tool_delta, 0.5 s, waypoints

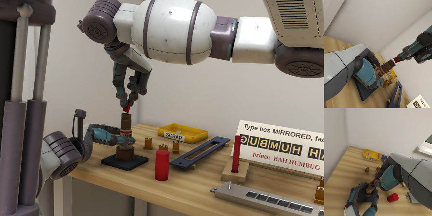R -86 182 966, -11 98 17, 75 -2 66, 0, tips 22 47 152, 26 69 154, 9 56 79. L -98 289 968, 82 17 54, 55 -1 -84, 46, tips 22 -24 153, 30 -91 155, 6 -91 155. Base. Camera 366, 1 20 98, 100 -5 0

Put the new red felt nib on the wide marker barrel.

R497500505500500500500t503513496i502486495m500500500 L501500500500500500499t501500500i500500500m500500500 B500500500
